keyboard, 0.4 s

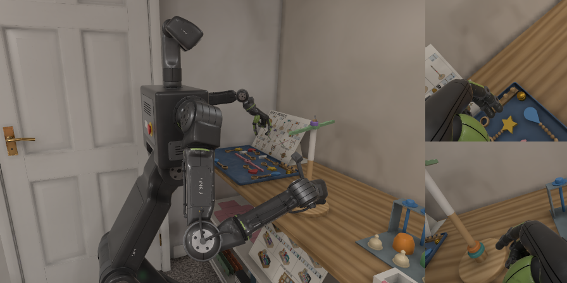R 310 412 886, -16 49 85, 98 -4 21, 47, tips 15 4 125, 16 89 126, 6 43 74, -10 40 66, -21 39 60. L 260 353 1450, 0 99 -17, -99 -3 -15, 42, tips 15 -18 124, 24 -75 126, 6 -75 126, -10 -40 66, -21 -39 60. Base. Camera 1383, 0 27 96, 100 0 0

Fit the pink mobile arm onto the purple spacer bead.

R> x1 L> a23 f70 w82 i6 q8 x1
